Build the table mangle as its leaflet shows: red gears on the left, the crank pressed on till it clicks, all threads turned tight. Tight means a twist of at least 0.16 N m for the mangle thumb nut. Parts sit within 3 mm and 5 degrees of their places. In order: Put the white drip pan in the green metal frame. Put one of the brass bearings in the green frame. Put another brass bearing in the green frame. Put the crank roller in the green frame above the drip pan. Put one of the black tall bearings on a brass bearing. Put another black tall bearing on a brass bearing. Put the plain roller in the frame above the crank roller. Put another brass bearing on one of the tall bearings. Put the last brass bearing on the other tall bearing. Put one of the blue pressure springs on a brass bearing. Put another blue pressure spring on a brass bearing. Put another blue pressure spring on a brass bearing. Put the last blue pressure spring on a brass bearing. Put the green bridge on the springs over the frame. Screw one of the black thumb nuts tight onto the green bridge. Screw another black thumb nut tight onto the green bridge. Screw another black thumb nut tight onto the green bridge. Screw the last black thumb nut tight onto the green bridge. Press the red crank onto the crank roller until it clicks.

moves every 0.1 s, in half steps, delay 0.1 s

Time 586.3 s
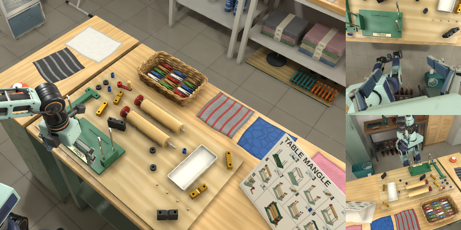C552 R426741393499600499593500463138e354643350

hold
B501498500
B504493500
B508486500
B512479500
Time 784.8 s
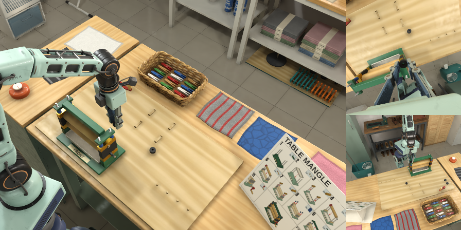C552 R454749435500600498568499427025e394642384

R491498504
R499500502502500501500
hold
hold
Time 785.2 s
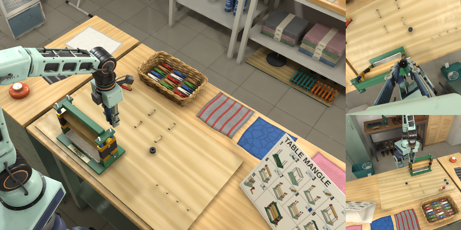C552 R453749436499600499568500427025e394641384

R500500500
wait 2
R498500499
R495504497
R493506496
R494506494
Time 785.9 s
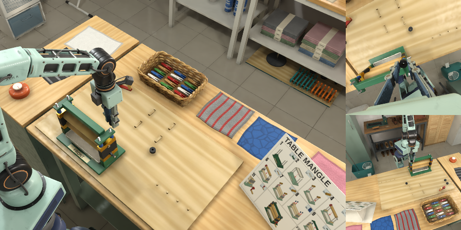C552 R453749435499600499568500427025e393641383

R494506494
R494506494
R494504494
R494504494
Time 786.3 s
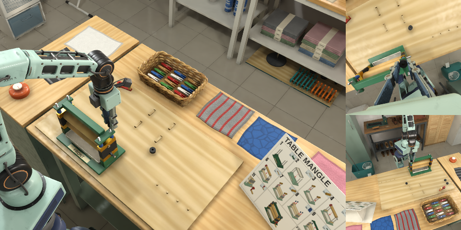C552 R451751434499600499568500427025e392641383

R494506494
R493508496501500503500
R495510497
R498510499
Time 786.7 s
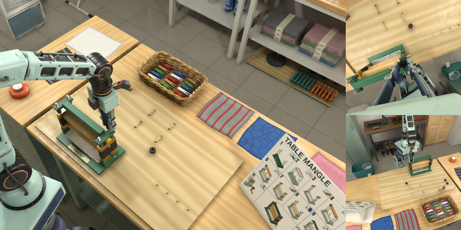C552 R450752433498600499568501427025e392641382

R500510500
R500510500
R500510500
R500510500
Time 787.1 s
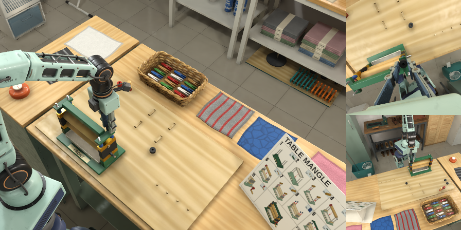C552 R450755433498600499568501427025e393641383

R500510500
R500508500
R500506500
hold
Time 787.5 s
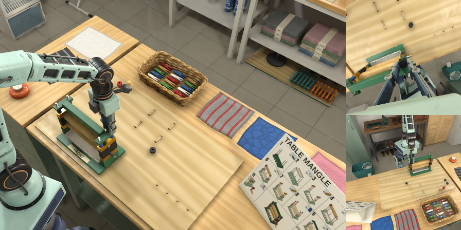C552 R450756433498600499568501427025e393641383

hold
R500500500
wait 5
R500502500500536500500
R500502500498574499500
R500502500498588499500
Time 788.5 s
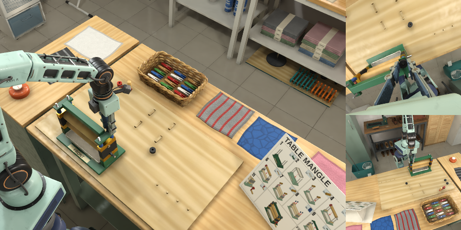C552 R450756433498600499553500415025e393641383

R500502500500580500510
R500500500498550499503
hold
R488500497498502499500
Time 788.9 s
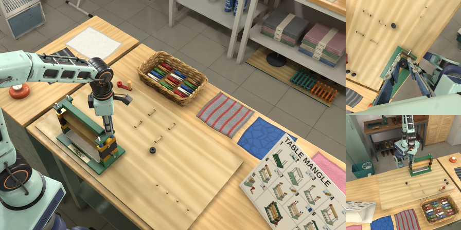C552 R450756433498600499509499400028e393641384

R480500490
R509498493
R542500497
R544500505
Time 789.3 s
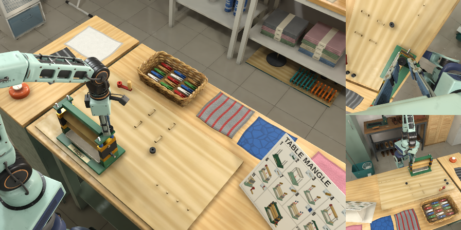C552 R448756433499600498509499400029e392641383

R514500511
R473500507
R449500500
R458500491
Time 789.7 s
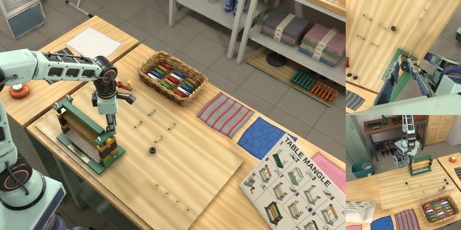C552 R450756434499600498509498400029e393641383

R488500488
R528500491
R554500500
R544502505
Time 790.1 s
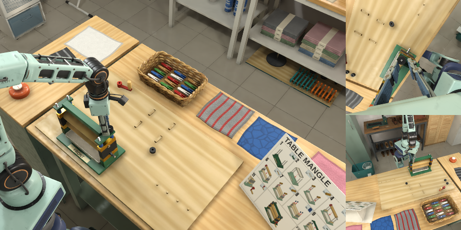C552 R448756433499600499509499400029e392641383

R513502510
R472500509
R448500501
R460498492
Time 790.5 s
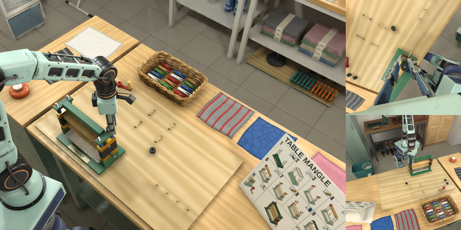C552 R450757434499600498509498400029e393641383

R488498488
R528500491
R553502501
R543502507
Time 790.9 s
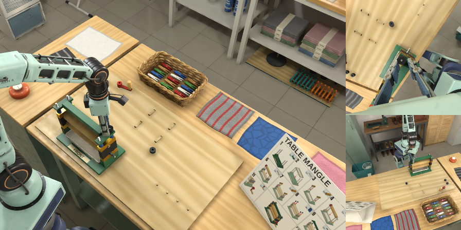C552 R448756433499600499509499400030e392641383

R512500512
R472500509
R449500500
R460500492
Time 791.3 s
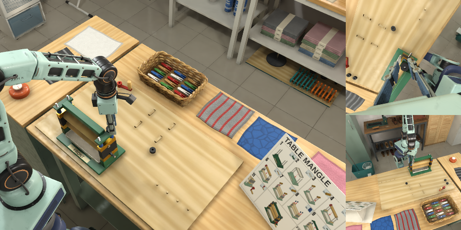C552 R451757434498600498509498400029e395642385

R486500489
R528500491
R553500501
R543502507
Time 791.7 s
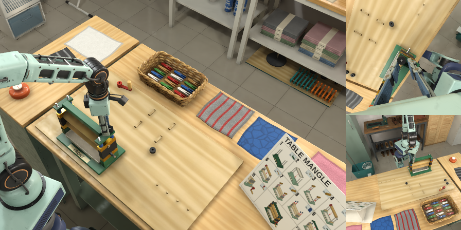C552 R450756433499600499509499400029e394642384

R512502512
R472500509
R449500500
R458498491
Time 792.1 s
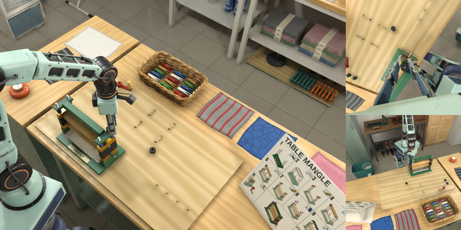C552 R452757434499600498509498400029e395642385

R487498487
R528502491
R553502501
R544502508
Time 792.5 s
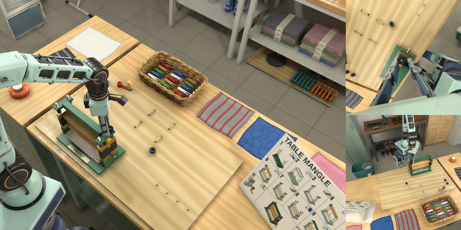C552 R448756433499600499509499400030e392641383

R512500512
R473500507
R449500500
R457500493
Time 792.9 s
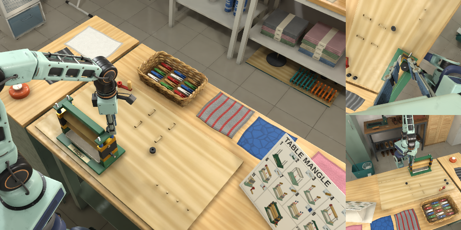C552 R452757434499600498509498400029e395642385

R488500488
R528500491
R554500500
R543502507
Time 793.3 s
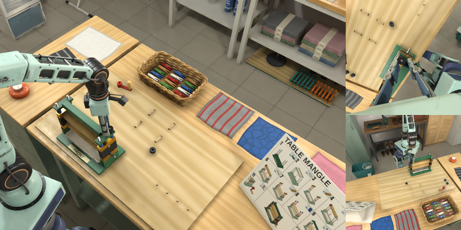C552 R450757433499600498509499400029e394642385

R512502512
R472500509
R449498500
R460498492
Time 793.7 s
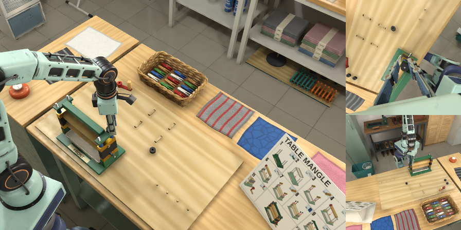C552 R451757434498600498509498400029e395642385

R488500488
R527502490
R551500500
R545500506
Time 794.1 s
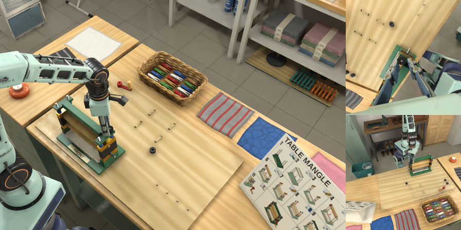C552 R448757433499600499509499400030e392641383

R514500511
R472500509
R446500500
R460500492
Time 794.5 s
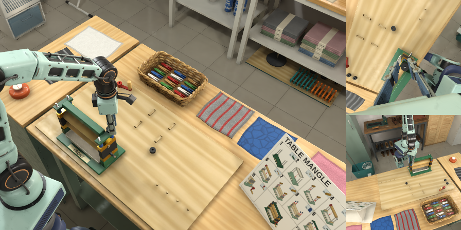C552 R451757434498600498509498400029e395642385

R484500488
R499500490
hold
hold
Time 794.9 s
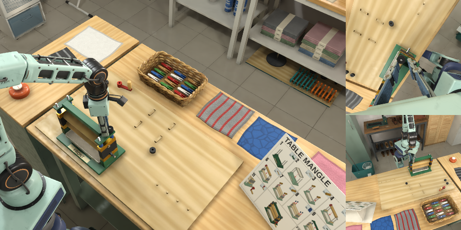C552 R446757432499600498509498400029e391641382

R532498498500502500500
R556498501
R546500504
R514500508
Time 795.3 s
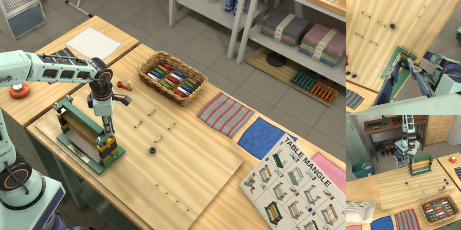C552 R453757433498600499509499400029e395642385

R473498507
R448500501
R461500491
R491500488
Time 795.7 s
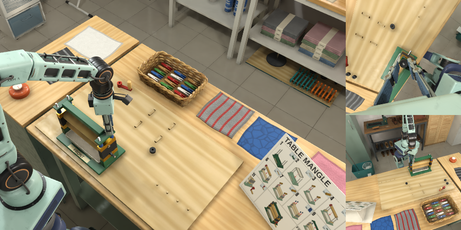C552 R448757433499600498508498400029e393641383

R531500491
R552500499
R542502504
R514502511
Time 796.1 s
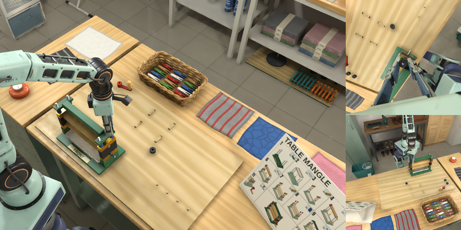C552 R451757433499600499509499400029e394642384

R475500506
R449500500
R460500490
R489500487
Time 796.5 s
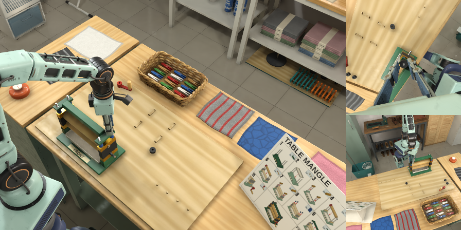C552 R447757433499600498508498400028e392641382

R528500491
R554500500
R544500505
R514500508
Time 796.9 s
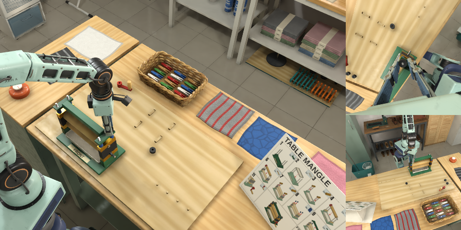C552 R451757433499600499509499400029e394642384

R475500506
R449500500
R456500492
R487500487
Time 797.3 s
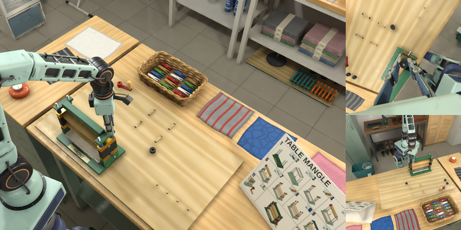C552 R447757433499600498509498400029e391641382

R528502491
R554502500
R546502504
R517500510
